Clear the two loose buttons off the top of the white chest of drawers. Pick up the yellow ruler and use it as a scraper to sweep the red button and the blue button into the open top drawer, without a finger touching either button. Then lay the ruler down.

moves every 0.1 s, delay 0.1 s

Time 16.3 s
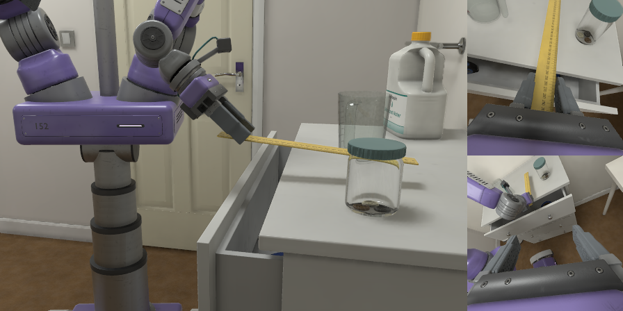C515 R417488428577563497473528408094e354426499 L510543443573567486481500402036e497443486

L528528508498501494500
L516522505499501497500
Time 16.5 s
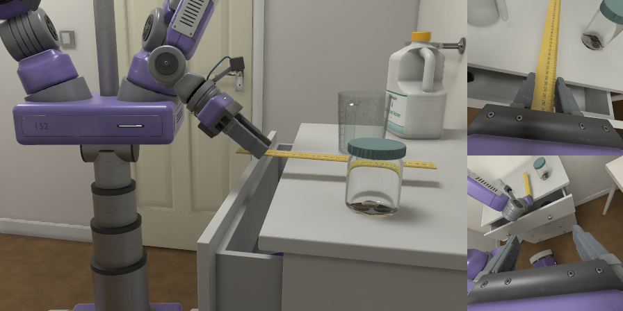C515 R417488428577563497473528408094e354426499 L517550445577562484480500402036e499448483

L507517503
L501513500500500499500
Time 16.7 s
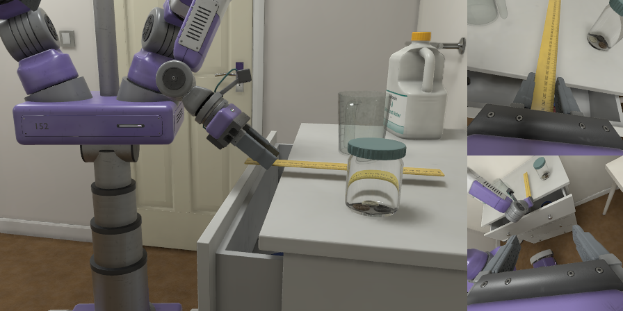C515 R417488428577563497473528408094e354426499 L520554446578561484479500402036e501452481

L500510500500500499526
L500506500
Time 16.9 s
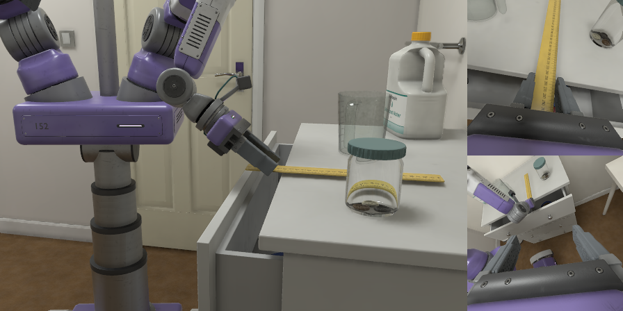C515 R417488428577563497473528408094e354426499 L520557446578561484479500402036e502455479

hold
hold
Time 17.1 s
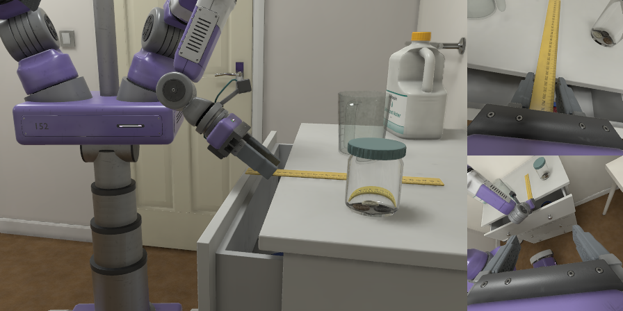C515 R417488428577563497473528408094e354426499 L521558446578560483479500402048e502456478

hold
hold
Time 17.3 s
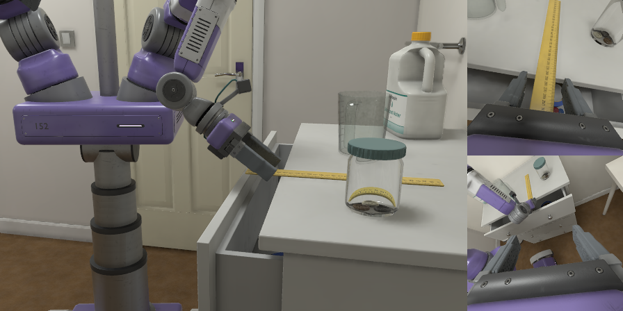C515 R417488428577563497473528408094e354426499 L521558446578560484479500402062e502456478

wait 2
L496490501500500500532
L491480502
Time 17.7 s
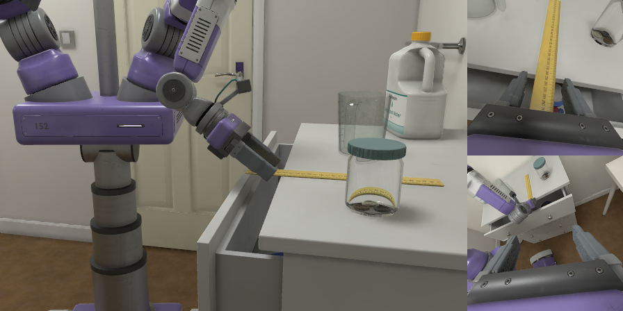C515 R417488428577563497473528408094e354426499 L521558446578560484479500402062e502456478

L483470503
L478466504
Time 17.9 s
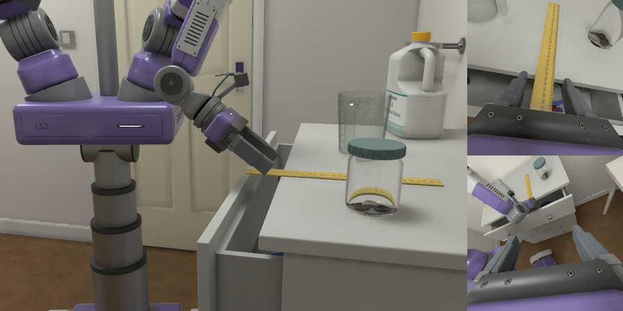C515 R417488428577563497473528408094e354426499 L519553447578560483479500402062e501453480

L479470504
L484479504e495486510
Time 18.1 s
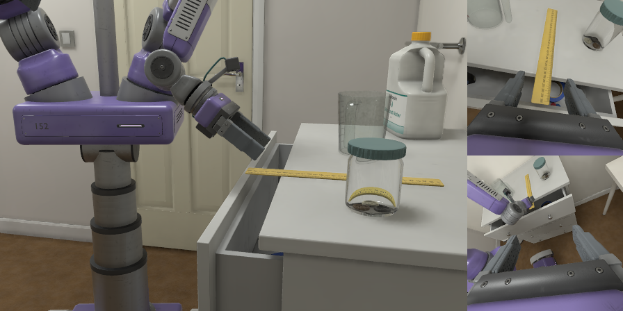C515 R417488428577563497473528408094e354426498 L514546447578560483479500402078e498447483

L492489502
L498497501
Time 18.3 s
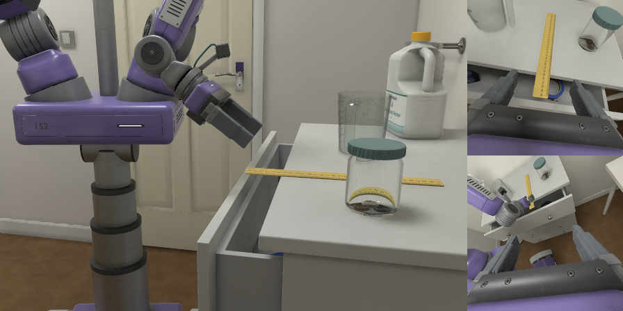C515 R417488428578563497473528408094e354426498 L510541448578560483479500402094e496443485

hold
hold
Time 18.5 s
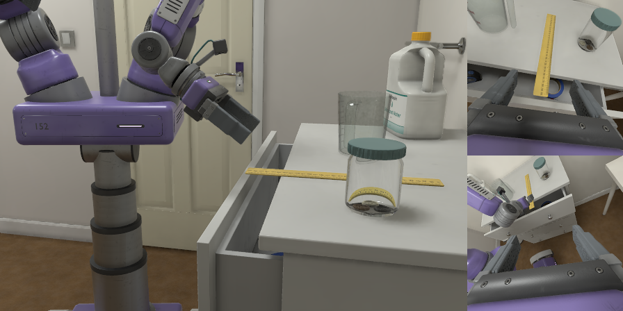C515 R417488428577563497473528408094e354426499 L510540449578560483479500402094e496443486

hold
hold
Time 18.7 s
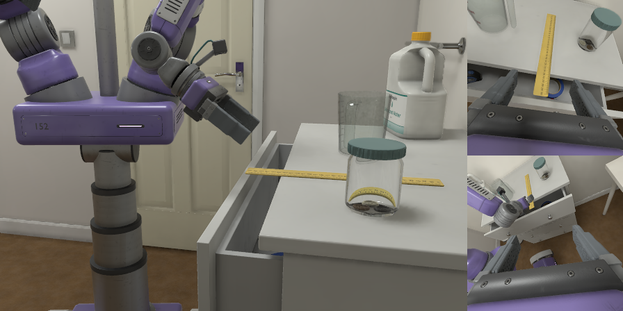C515 R417488428577563497473528408094e354426499 L509540449578560483479500402094e496443486

hold
hold
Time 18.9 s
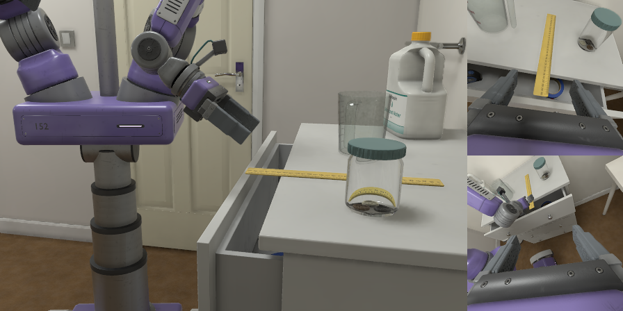C515 R417488428577563497473528408094e354426499 L509540449578560483479500402094e496443485

hold
hold
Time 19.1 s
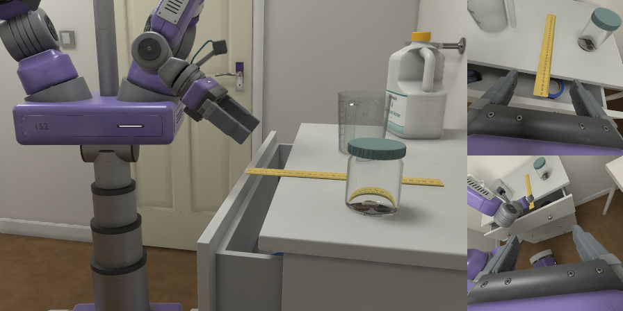C515 R417488428577563497473528408094e354426499 L509540449578560484479500402094e496443485

done
